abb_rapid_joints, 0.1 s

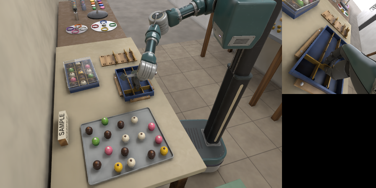R joints 74 -9 -101 67 -120 113 -31, 502 97 889, -1 -7 -100, 30 -95 7, 0, tips 14 39 124, 24 54 125, 6 54 125, -10 43 56, -22 41 51. Torso joints 755. Base. Camera 507 874 1559, -3 -73 -68, -100 3 0
MoveAbsJ [73.7,-8.8,-101.1,67.1,-120.2,113.0,-30.5], vmax, fine, tool0;
g_MoveTo 0.0;
Set_thumb [14.3,39.2,123.9];
Set_index [24.1,53.9,125.4];
Set_middle [6.1,53.5,125.3];
Set_ring [-9.8,43.0,55.7];
Set_little [-21.6,41.5,50.9];
Set_torso [755.3];
Set_base [0.0,0.0,0.0];

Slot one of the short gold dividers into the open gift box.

MoveAbsJ [73.9,-8.7,-101.0,67.4,-120.1,113.2,-30.4], vmax, fine, tool0;
g_MoveTo 1.8;
Set_thumb [14.1,38.8,123.8];
Set_index [24.1,55.9,125.4];
Set_middle [6.1,55.5,125.3];
Set_ring [-10.0,42.4,56.2];
Set_little [-21.3,41.5,50.9];
Set_base [0.0,-0.1,0.0];
